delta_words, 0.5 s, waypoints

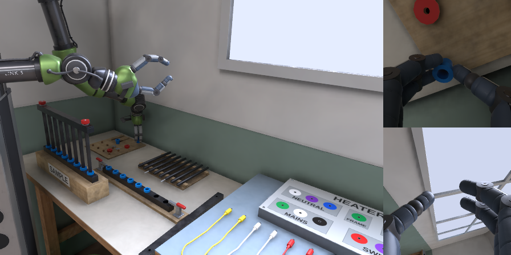R -72 118 804, 91 -25 34, -24 -97 -9, 30, tips 0 -24 146, 12 23 147, -12 23 147. L -274 572 1399, 0 100 0, -32 0 95, 13, tips 0 14 142, 12 -14 145, -12 -19 147. Base. Camera 619, 1 34 94, 100 -3 0

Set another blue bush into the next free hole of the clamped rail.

R left 1 near 1t500500500i500500500m500500500 L right 27 up 39 near 89 tipnear 2 cw 15 tipright 1 close 13t500477489i500517493m500526489 B500500500
